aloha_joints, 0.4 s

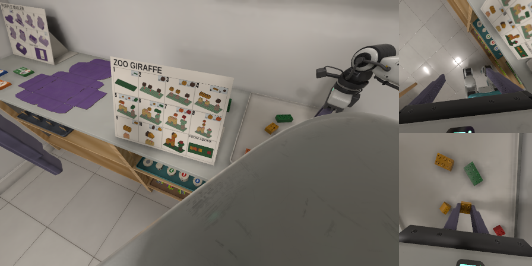R joints 99 122 -102 100 -96 86 -36, 174 -645 57, 0 0 -100, 24 -97 0, 30. L joints 120 39 -87 114 121 -100 78, 346 138 295, 0 0 -100, 0 -100 0, 128. Torso joints 339. Base. Head -37 52. Camera 130 -46 502, 49 -37 -78, -60 -80 0
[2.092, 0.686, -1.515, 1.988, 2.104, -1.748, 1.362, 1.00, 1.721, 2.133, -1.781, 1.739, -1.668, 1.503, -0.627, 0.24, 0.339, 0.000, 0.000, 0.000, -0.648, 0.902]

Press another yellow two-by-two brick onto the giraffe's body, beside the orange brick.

[2.097, 0.685, -1.512, 1.982, 2.109, -1.753, 1.360, 1.00, 1.728, 1.928, -1.721, 1.776, -1.627, 1.578, -0.476, 0.16, 0.336, 0.000, 0.000, 0.000, -0.647, 0.901]
